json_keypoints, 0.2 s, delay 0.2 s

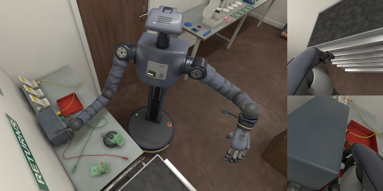R 508 -480 42, 16 -16 -98, -60 -80 3, 6, tips 16 32 107, 18 60 109, 7 46 63, -10 43 56, -22 42 51. L 431 458 322, 0 0 -100, -100 0 0, 96, tips 15 12 123, 21 -106 124, 4 -106 125, -13 -107 122, -28 -104 102. Base. Camera 839 125 1107, -59 -16 -79, -31 95 4
{"right": {"points": [488.7, -461.3, 159.5, 515.4, -469.6, 42.0, 499.9, -490.4, 42.9], "thumb": [15.8, 31.8, 107.1], "index": [18.2, 59.9, 109.0], "middle": [6.7, 45.5, 62.6], "ring": [-10.3, 43.0, 56.0], "little": [-22.0, 42.0, 50.9]}, "left": {"points": [430.7, 458.8, 441.9, 372.8, 458.5, 321.9, 488.8, 458.5, 322.0], "thumb": [15.0, 12.0, 123.1], "index": [21.1, -105.6, 124.2], "middle": [4.0, -106.2, 125.3], "ring": [-12.6, -106.9, 121.5], "little": [-28.2, -104.4, 102.2]}, "base": [0.0, 0.0, 0.000]}

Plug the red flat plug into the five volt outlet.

{"right": {"points": [487.5, -462.9, 158.4, 513.4, -471.7, 41.2, 502.1, -488.2, 41.6], "thumb": [22.8, 53.7, 93.2], "index": [22.9, 38.0, 93.0], "middle": [6.8, 45.5, 62.7], "ring": [-10.4, 43.0, 55.9], "little": [-21.5, 41.8, 50.4]}, "left": {"points": [432.5, 456.8, 442.1, 374.4, 456.7, 322.1, 490.4, 456.7, 322.1]}}
